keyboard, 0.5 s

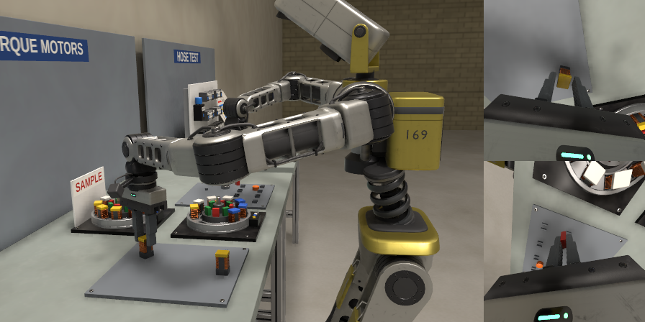R -20 329 1345, 0 100 1, -92 0 -40, 9. L -226 377 958, 0 100 0, -77 0 64, 33. Base. Camera 422, 0 21 98, 100 2 0

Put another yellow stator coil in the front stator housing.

R> a50 r10 s99 e18 x9 L> f2 x33
